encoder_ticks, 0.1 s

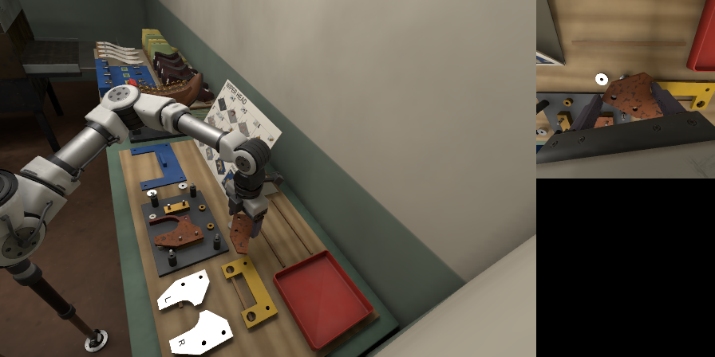R joints -49 111 85 103 69 90 -75, 720 -47 109, 0 1 -100, 33 -94 -1, 85. Torso joints 572. Base. Camera 533 -443 649, 39 65 -65, 91 -40 15
1495,3305,3017,3223,2836,3074,1196,85,572,0,0,2048

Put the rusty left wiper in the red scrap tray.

1609,3314,3076,3108,2834,3060,1028,75,572,0,0,2048
